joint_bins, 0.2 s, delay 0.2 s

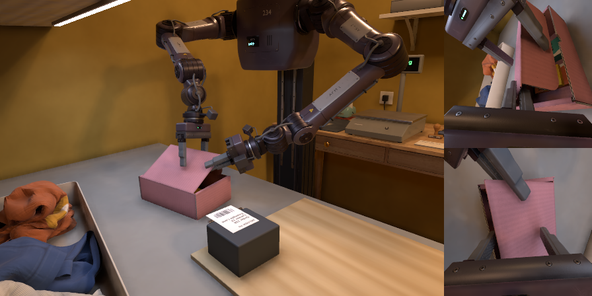R joints 84 8 -114 78 -52 -9 65, 521 40 126, 20 15 -97, 97 7 22, 80. L joints 42 56 -95 95 19 4 -10, 522 115 128, 66 -66 -36, -50 -3 -86, 5. Torso joints 861. Base. Camera 1088 759 442, -66 -69 -29, -71 70 -4

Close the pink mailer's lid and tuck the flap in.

129 129 123 134 133 124 133 185 121 122 127 120 143 132 118 0 128 128 128 128
